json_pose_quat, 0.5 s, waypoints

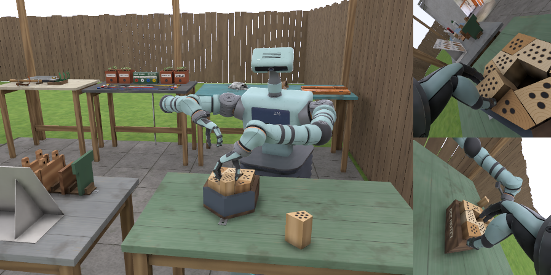R 479 -121 1017, 10 24 -97, 38 89 26, 52, tips 13 7 104, 18 72 105, 3 71 105. L 643 18 958, -1 1 -100, -28 96 1, 43, tips 13 -11 105, 18 -66 105, 3 -68 105. Base. Camera 1733 525 1491, -84 -46 -30, -47 88 -2
{"right": {"position": [0.479, -0.121, 1.017], "rotation": [0.027, 0.199, 0.971, 0.130], "gripper": 0.052, "thumb": [0.013, 0.007, 0.104], "index": [0.018, 0.072, 0.105], "middle": [0.003, 0.071, 0.105]}, "left": {"position": [0.643, 0.018, 0.958], "rotation": [0.004, 0.142, -0.990, -0.003], "gripper": 0.043, "thumb": [0.013, -0.011, 0.105], "index": [0.018, -0.066, 0.105], "middle": [0.003, -0.068, 0.105]}, "base": [0.000, 0.000, 0.000]}

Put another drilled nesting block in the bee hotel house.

{"right": {"position": [0.478, -0.121, 1.017], "gripper": 0.053, "thumb": [0.013, 0.006, 0.104]}, "left": {"position": [0.643, 0.018, 0.949], "gripper": 0.029, "thumb": [0.014, -0.025, 0.103], "index": [0.018, -0.058, 0.104], "middle": [0.004, -0.062, 0.104]}}
